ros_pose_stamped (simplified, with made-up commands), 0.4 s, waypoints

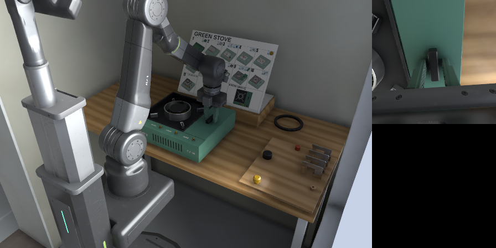R 449 -121 101, 0 0 -100, -3 -100 0, 28. Base. Camera -581 -654 829, 71 45 -55, 53 -85 -1
pose: {position: {x: 0.4490, y: -0.1210, z: 0.1012}, orientation: {x: -1.000, y: 0.013, z: 0.001, w: 0.002}}
gripper: {position: 0.0281}
base: {forward: 0.0000, left: 0.0000, turn_left: 0.000}

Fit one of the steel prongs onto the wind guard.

pose: {position: {x: 0.4483, y: -0.1234, z: 0.1142}, orientation: {x: -1.000, y: 0.015, z: 0.001, w: 0.002}}
